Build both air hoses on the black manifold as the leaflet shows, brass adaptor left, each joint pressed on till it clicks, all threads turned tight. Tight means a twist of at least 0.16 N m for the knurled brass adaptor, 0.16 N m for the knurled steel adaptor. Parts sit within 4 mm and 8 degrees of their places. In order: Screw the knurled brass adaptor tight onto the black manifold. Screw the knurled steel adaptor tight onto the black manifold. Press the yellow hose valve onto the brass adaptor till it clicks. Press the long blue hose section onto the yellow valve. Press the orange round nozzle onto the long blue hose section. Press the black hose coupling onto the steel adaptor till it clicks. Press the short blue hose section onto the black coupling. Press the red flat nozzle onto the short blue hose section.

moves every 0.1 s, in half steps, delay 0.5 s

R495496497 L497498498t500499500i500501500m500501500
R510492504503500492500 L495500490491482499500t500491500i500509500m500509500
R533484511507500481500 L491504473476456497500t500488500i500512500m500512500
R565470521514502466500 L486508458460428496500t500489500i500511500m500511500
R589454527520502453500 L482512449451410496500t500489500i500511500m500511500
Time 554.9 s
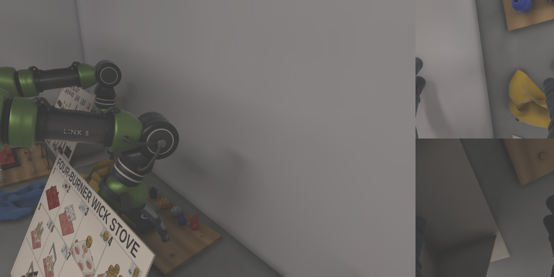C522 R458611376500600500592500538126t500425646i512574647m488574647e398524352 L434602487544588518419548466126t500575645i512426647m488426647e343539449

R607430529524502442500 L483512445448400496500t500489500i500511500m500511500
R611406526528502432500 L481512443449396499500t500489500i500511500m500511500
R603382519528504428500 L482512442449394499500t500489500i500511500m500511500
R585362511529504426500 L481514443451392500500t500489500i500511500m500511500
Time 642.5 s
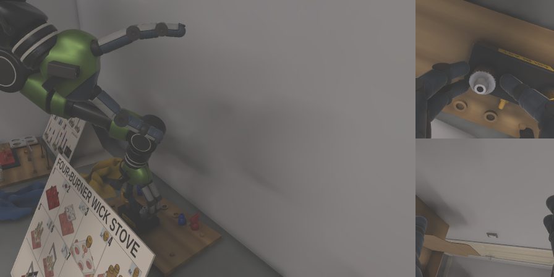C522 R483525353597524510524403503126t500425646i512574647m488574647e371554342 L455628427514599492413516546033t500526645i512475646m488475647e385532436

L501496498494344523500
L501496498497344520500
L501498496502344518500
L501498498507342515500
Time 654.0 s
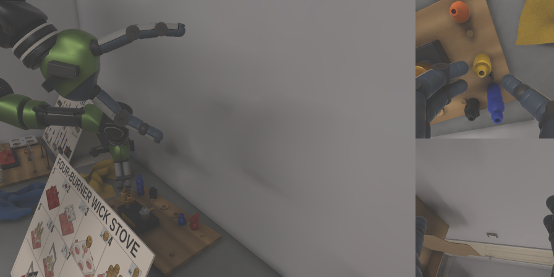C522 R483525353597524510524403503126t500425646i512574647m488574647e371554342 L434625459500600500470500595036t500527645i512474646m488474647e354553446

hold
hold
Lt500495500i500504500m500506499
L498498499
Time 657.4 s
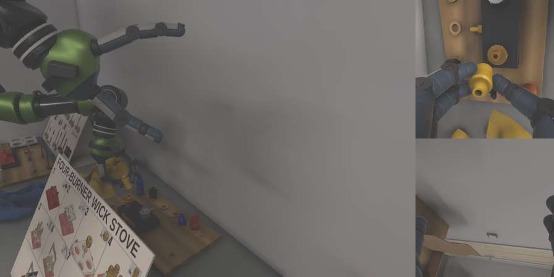C522 R483525353597524510524403503126t500425646i512574647m488574647e371554342 L438615446533594506423530444014t500514643i512483646m488484646e349555449

L498498499
hold
hold
L500508500502500494500
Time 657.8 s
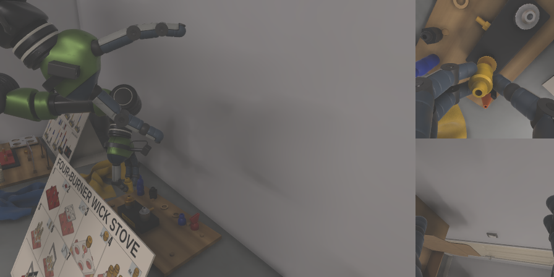C522 R483525353597524510524403503126t500425646i512574647m488574647e371554342 L442615441503600507479507403014t500514643i512484646m488484646e357552449

L500516500505498491500
L499522502505498491500
L499520502
L497518501
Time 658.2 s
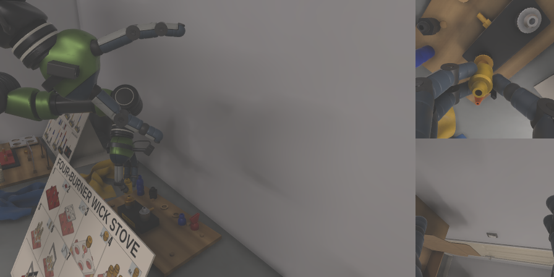C522 R483525353597524510524403503126t500425646i512574647m488574647e371554342 L441615440500600506486506401014t500514643i512484646m488484646e358552450

L498518499
L498520499t500474487m500527487
L498522499
L498526499
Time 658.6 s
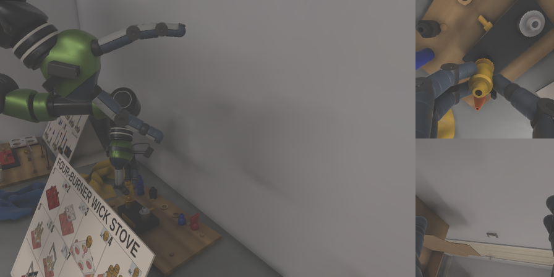C522 R483525353597524510524403503126t500425646i512574647m488574647e371554342 L442617440503600508487508401014t500514643i512484646m488484646e356552449

L498530499
L498534499
L497534501t500472484i500523489m500525489
L497530501
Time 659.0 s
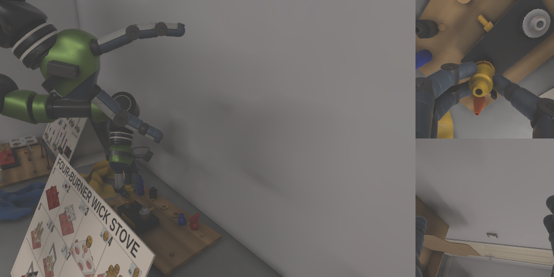C522 R483525353597524510524403503126t500425646i512574647m488574647e371554342 L442620440504600509487509401014t500514643i512484646m488484646e356552449

L497528501
L499518502
L499508502
L499500502
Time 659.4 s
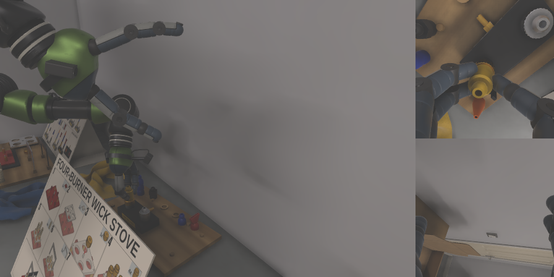C522 R482525353597524510523403503126t500425646i512574647m488574647e371554342 L442622440504600509487509401013t500514643i512484646m488484646e356552449

L501492503
L502490501
hold
hold
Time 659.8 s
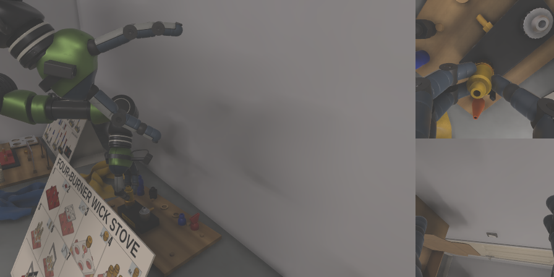C522 R482525353597524510523403503126t500425646i512574647m488574647e371554342 L441622440505599509487510401013t500513642i512483645m488483645e357552449

hold
L498498499500500500500
hold
hold
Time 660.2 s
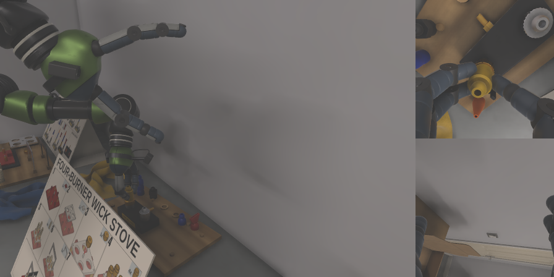C522 R483525353597524510524403503126t500425646i512574647m488574647e371554342 L441621440504600509487509401013t500514643i512483645m488483646e356552449

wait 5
Lt500474486i500523491m500524490
L498496499t500487494i500511496m500512496
L500494500t500501500i500501500m500500501
L500492500t500502500i500499500m500499500
Lt500502500i500497500m500497500
L500494500t500503499i500496499m500496499
L500496500501500498500t500506501i500494500m500494500
Lt500508501m500494499
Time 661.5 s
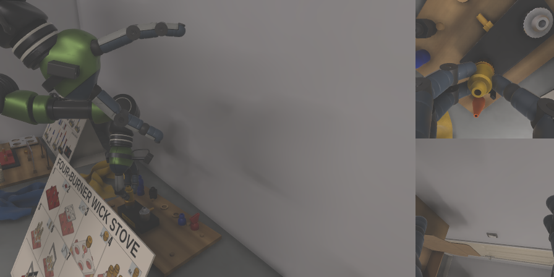C522 R483525353597524510524403503126t500425646i512574647m488574647e371554342 L441621440503600509487509401015t500514643i512482646m488483646e356552449

Lt500507502m500496500
hold
hold
Lt500501501
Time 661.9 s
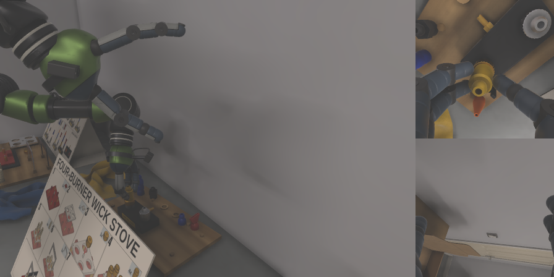C522 R483525353597524510524403503126t500425646i512574647m488574647e371554342 L442620440503600509487509401022t500518643i512479646m488479646e356552449

hold
L497498501
hold
L497480501
L497452503
L500428523500494500500
L501418556499484502500
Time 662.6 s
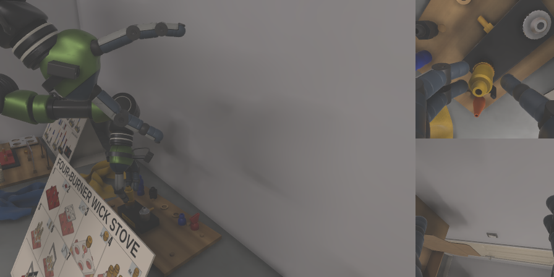C522 R483525353597524510524403503126t500425646i512574647m488574647e371554342 L442620440504600509487510401035t500526646i512475646m488474646e356552449

L505438591499474502500
L508474620501466504500
L507510626501464504500
L507530615502466505500
L505530585503476503500
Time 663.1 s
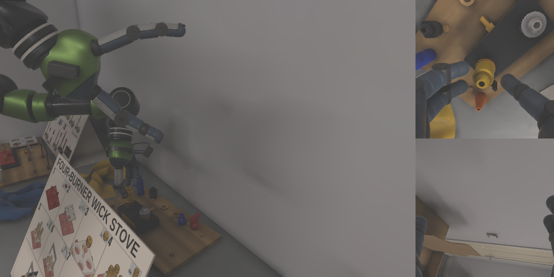C522 R483525353597524510524403503126t500425646i512574647m488574647e371554342 L442615441504599509487510401035t500526646i512475646m488474646e355553449

L501520549502486501500
hold
L497502508
hold
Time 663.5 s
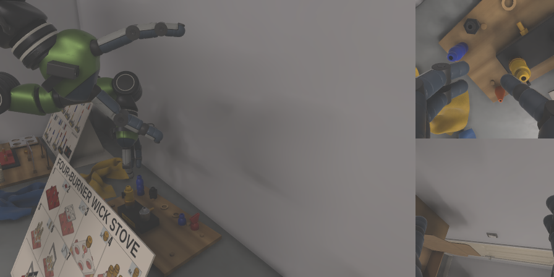C522 R483525353597524510524403503126t500425646i512574647m488574647e371554342 L443609454502600509500509400035t500526646i512475646m488474646e357552454

hold
L498504499
L498532499502500501500
L498562499
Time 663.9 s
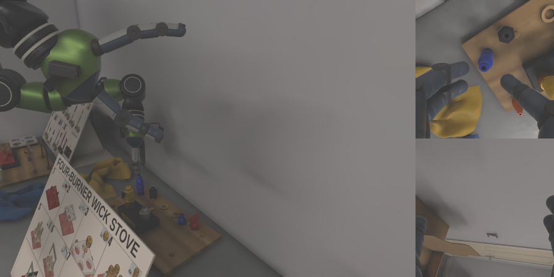C522 R483525353597524510524403503126t500425646i512574647m488574647e371554342 L444613467499600510513510401035t500526646i512475646m488474646e359551457

L498582499
L497584501
L497572501
L497558501
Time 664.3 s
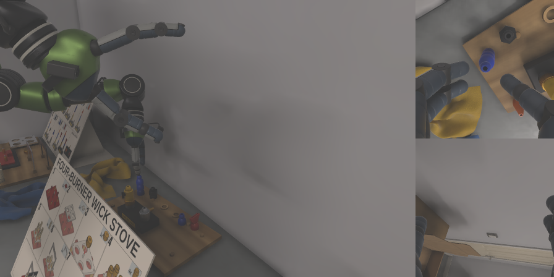C522 R483525353597524510524403503126t500425646i512574647m488574647e371554342 L444613467499600510513510401035t500526646i512475646m488474646e358551458

L497536501
hold
L496506499
hold
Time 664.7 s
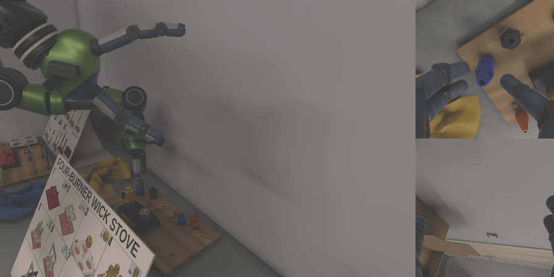C522 R483525353597524510524403503126t500425646i512574647m488574647e371554342 L444622467498599511513511401035t500526646i512475646m488474646e360550458

hold
hold
Lt500495500i500503501m500503501
Li500504501m500504501
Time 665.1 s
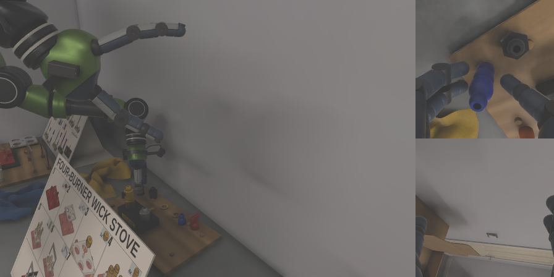C522 R483525353597524510524403503126t500425646i512574647m488574647e371554342 L444631467498599511513511401035t500526646i512475646m488474646e362549458

Lt500495500i500505500m500505500
Lt500495500i500506500m500506500
Lt500495500i500506500m500506500
Lt500495500i500505500m500506500
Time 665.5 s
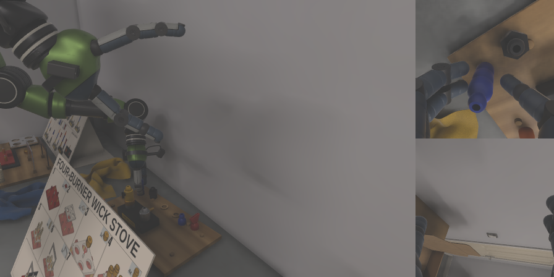C522 R483525353597524510524403503126t500425646i512574647m488574647e371554342 L444631467499599511513511401034t500526646i512475646m488474646e362549458

Lt500495500i500506500m500506500
Lt500499500i500506500m500501500
Lt500494498i500505498m500506498
Lt500481491i500514494m500515494
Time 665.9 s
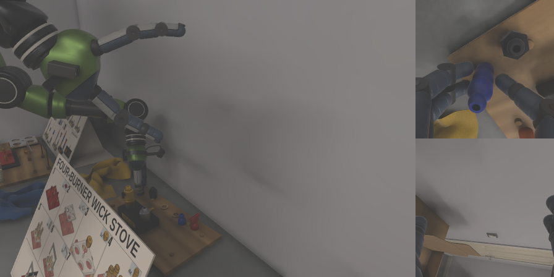C522 R483525353597524510524403503126t500425646i512574647m488574647e371554342 L444631467499599511513511401023t500520646i512480647m488480647e362549458

Lt500471484i500521489m500523489
Lt500476488i500517492m500519492
L498492499i500518492m500519492
L496466492500496500500
L496436482500494500500
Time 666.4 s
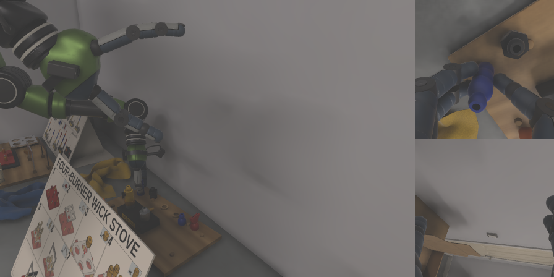C522 R483525353597524510524403503126t500425646i512574647m488574647e371554342 L444631467499599511513511401017t500517646i512485648m488483647e362549458

L496402454502486501500
L493382425504478501500
L491376397504472501500t500475487i500521490m500522490
L490382381504466501500t500472485i500523489m500524489
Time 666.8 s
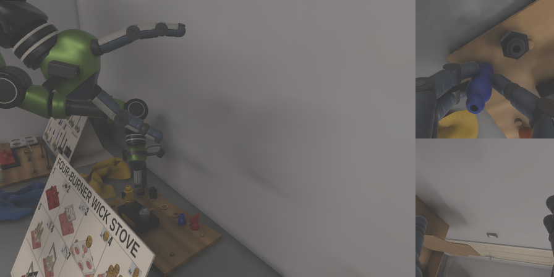C522 R483525353597524510524403503126t500425646i512574647m488574647e371554342 L444631467499599511513511401013t500515645i512485646m488484647e362549458

L489420385504468501500t500470482i500525487m500526487
L489460400504472501500t500470483i500525488
L492490433502482501500
hold
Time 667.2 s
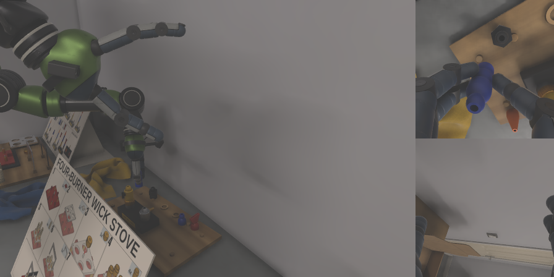C522 R483525353597524510524403503126t500425646i512574647m488574647e371554342 L444620462498599511518512402013t500515645i512485646m488484647e357551455

hold
hold
hold
L498498499
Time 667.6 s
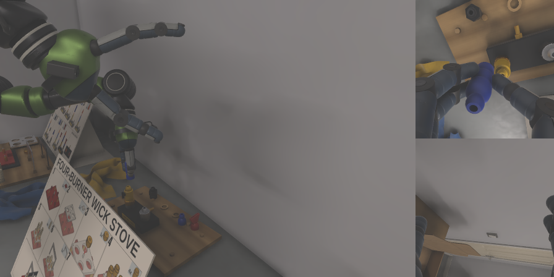C522 R483525353597524510524403503126t500425646i512574647m488574647e371554342 L442606445495599513534514407012t500514644i512485646m488484646e353554449

L498500499
L496506499498500499500
L496514499497500501500
L496520499
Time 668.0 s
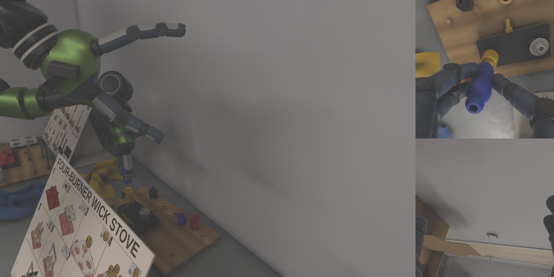C522 R483525353597524510524403503126t500425646i512574647m488574647e371554342 L442606441494599514538515409012t500514644i512485646m488484646e352554448

L496520499
L498520499
L497520501
L497520501
L496522501
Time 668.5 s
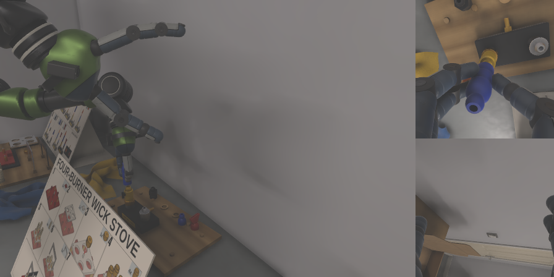C522 R483525353597524510524403503126t500425646i512574647m488574647e371554342 L442607440494599513538514409012t500514644i512485646m488484646e352554448

L496524501
L496524501
L494528500
L494532500
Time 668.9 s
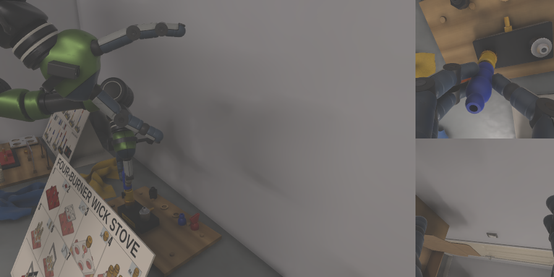C522 R483525353597524510524403503126t500425646i512574647m488574647e371554342 L442610440494599512538514409012t500514644i512485646m488484646e352554448

hold
hold
L493518502
L493508502
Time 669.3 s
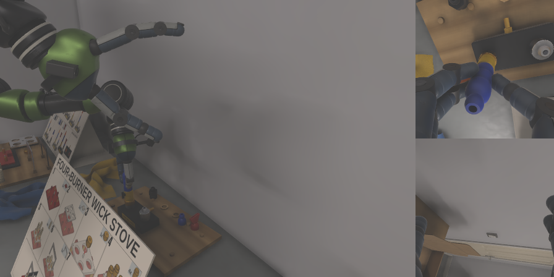C522 R482525353597524510523403503126t500425646i512574647m488574647e371554342 L442612440495599512538513409012t500514644i512485646m488484646e352554448

L493500502497500501500
L495492502
L496490501
hold
L496492501
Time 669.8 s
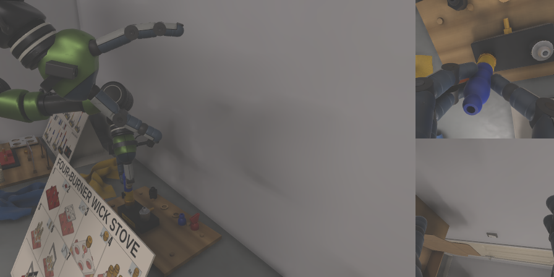C522 R482525353597524510523403503126t500425646i512574647m488574647e371554342 L442612440495599513538514409012t500513643i512484646m488483646e352554448

hold
hold
hold
L498498499
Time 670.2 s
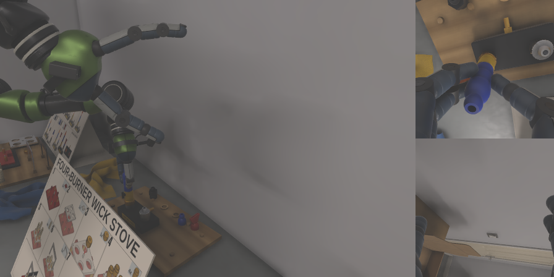C522 R483525353597524510524403503126t500425646i512574647m488574647e371554342 L442612440494599512538513408012t500513644i512485646m488484646e352554448

hold
hold
hold
hold
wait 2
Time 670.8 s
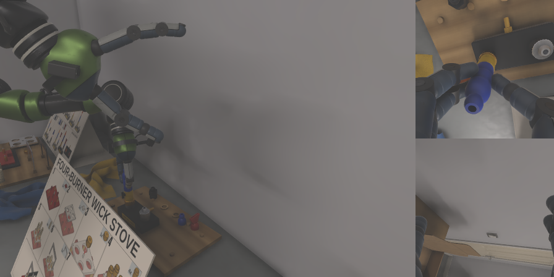C522 R483525353597524510524403503126t500425646i512574647m488574647e371554342 L442612440494599512538513408012t500514644i512485646m488484646e351554448

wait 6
Lt500483492i500514495m500515495
L498494499t500498500i500502500m500502500
L498492499t500501500i500499500m500499500
Lt500502500i500498500m500498500
Lt500503499i500497499m500497499
Lt500507500i500493499m500494499
Lt500509500i500492499m500493499
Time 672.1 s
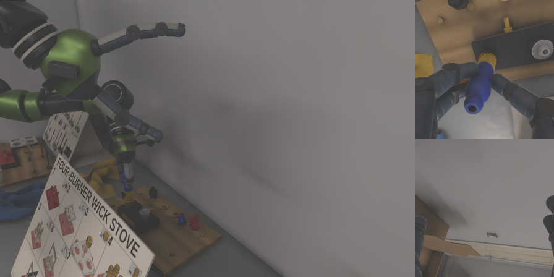C522 R483525353597524510524403503126t500425646i512574647m488574647e371554342 L442612440494599512538513408013t500514644i512484646m488483647e352554448

Lt500507501i500494500m500495500
Lt500504501m500498500
Li500500501
hold
